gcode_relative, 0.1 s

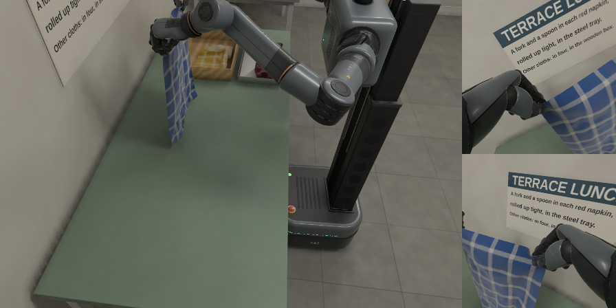R 650 -1 449, 25 52 -82, 94 8 34, 0, tips 17 40 125, 24 53 125, 6 48 125, -14 43 56. L 653 274 444, 32 -24 -92, -94 1 -33, 0, tips 16 -37 124, 24 -51 125, 6 -47 124, -14 -42 57. Base. Camera 391 1151 963, 5 -68 -73, -100 -8 1

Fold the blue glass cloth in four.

T1 G91 G1 X10.0 Y0.1 Z-0.1 A0.0 B-0.5 C-0.9 S0.0
T2 G91 G1 X10.4 Y0.5 Z2.5 A0.4 B-0.7 C0.1 S0.1
